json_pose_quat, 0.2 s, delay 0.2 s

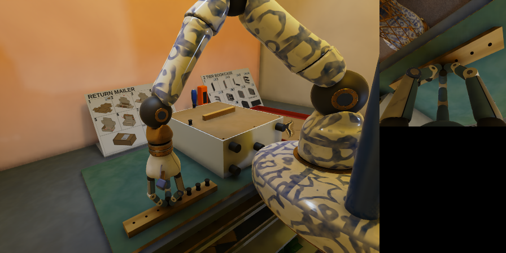R 295 360 48, 0 -1 -100, 88 47 0, 7, tips 0 -11 145, 10 6 146, -10 6 145. Base. Camera -130 567 434, 76 -54 -35, -60 -80 -7
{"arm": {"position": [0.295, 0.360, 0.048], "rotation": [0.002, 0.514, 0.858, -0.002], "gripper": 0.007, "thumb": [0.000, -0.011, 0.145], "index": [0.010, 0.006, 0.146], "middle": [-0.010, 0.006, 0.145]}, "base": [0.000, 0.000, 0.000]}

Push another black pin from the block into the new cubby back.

{"arm": {"position": [0.295, 0.359, 0.067], "gripper": 0.010, "thumb": [0.000, 0.008, 0.134], "index": [-0.014, -0.008, 0.128], "middle": [0.012, -0.007, 0.128]}}
